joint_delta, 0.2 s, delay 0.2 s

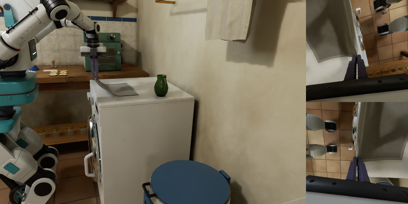R joints 131 15 -122 95 -50 72 -23, 440 -59 959, 1 0 -100, 100 -10 1, 5. L joints 129 38 -122 100 118 -81 135, 457 201 960, 1 0 -100, -100 10 -1, 5. Torso joints 279. Camera 335 -1297 1220, 32 89 -31, 94 -33 3

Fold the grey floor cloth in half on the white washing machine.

R540558499586501502515495 L527490513560524506567495
